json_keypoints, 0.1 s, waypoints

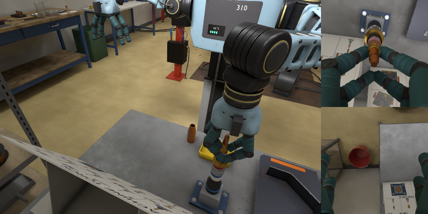R 367 -371 347, 0 0 -100, 0 100 0, 112, tips 19 -66 131, 19 66 131, -19 66 131, -19 -66 131. L 613 128 238, 0 0 -100, -17 99 0, 8, tips 19 11 130, 19 -13 131, -19 -5 127, -19 5 127. Base. Camera 914 136 554, -71 -39 -59, -48 88 0
{"right": {"points": [366.7, -371.4, 466.8, 366.4, -437.1, 346.7, 366.7, -305.4, 346.9], "thumb": [18.6, -65.9, 131.1], "index": [18.6, 65.8, 131.2], "middle": [-18.6, 65.8, 131.2], "ring": [-18.6, -65.8, 131.2]}, "left": {"points": [612.4, 127.8, 358.3, 610.3, 141.5, 238.3, 615.0, 114.2, 238.3], "thumb": [18.9, 11.3, 129.9], "index": [18.6, -12.5, 130.6], "middle": [-18.6, -5.3, 127.2], "ring": [-18.6, 4.5, 126.9]}, "base": [0.0, 0.0, 0.000]}

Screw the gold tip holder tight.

{"right": {"points": [365.4, -371.9, 466.9, 365.3, -437.7, 346.8, 365.6, -306.0, 346.9], "thumb": [18.6, -65.8, 131.2], "index": [18.6, 65.7, 131.2], "middle": [-18.6, 65.7, 131.2], "ring": [-18.6, -65.7, 131.2]}, "left": {"points": [610.2, 120.2, 358.2, 612.5, 130.0, 238.2, 608.1, 110.5, 238.2], "thumb": [19.0, -12.6, 116.9], "index": [18.6, 24.5, 105.6], "middle": [-18.6, 20.6, 109.2], "ring": [-18.6, -21.4, 108.9]}, "base": [-0.1, 0.2, 0.000]}
